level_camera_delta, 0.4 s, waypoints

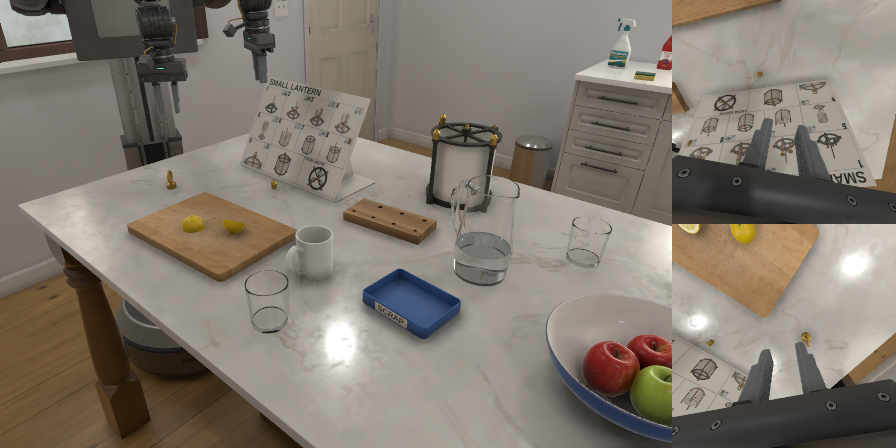R -430 355 1257, 0 100 2, -99 0 -15, 28. L -212 312 1420, 1 100 1, -46 0 89, 28. Base. Camera 622, 0 48 87, 100 0 0

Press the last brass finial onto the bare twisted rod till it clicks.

R485542523499503500500 L500500499
